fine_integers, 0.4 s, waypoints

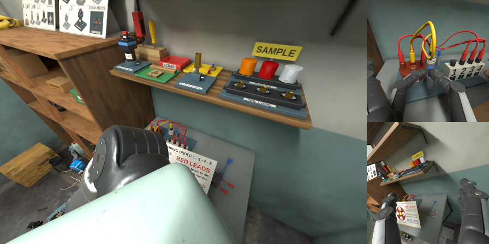R 406 -222 576, 51 86 -7, 80 -50 -34, 126, tips 0 -75 145, 23 74 147, 0 74 147, -23 74 147. L 168 688 118, 95 30 -12, 30 -95 -4, 0, tips 0 10 145, 23 -102 129, 0 -8 147, -23 -102 129. Base. Head 61 43. Camera 90 72 812, 35 64 -68, 88 -48 0
40615,-22208,57599,-17132,-6162,-13057,12610,0,-7534,14508,2303,7364,14674,0,7364,14674,-2303,7364,14674,16813,68781,11772,-21737,-2968,-19139,49,0,977,14522,2303,-10195,12924,0,-842,14677,-2303,-10205,12928,0,0,0,10672,7516

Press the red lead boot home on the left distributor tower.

40708,-22078,57590,-17124,-6148,-13055,12610,0,-7529,14510,2303,7360,14675,0,7360,14675,-2303,7360,14675,21447,70083,14454,-22080,-2407,-20024,18,0,-1329,13255,2303,-9753,13323,0,2435,12603,-2303,-9695,13388,5,4,2,10649,7514
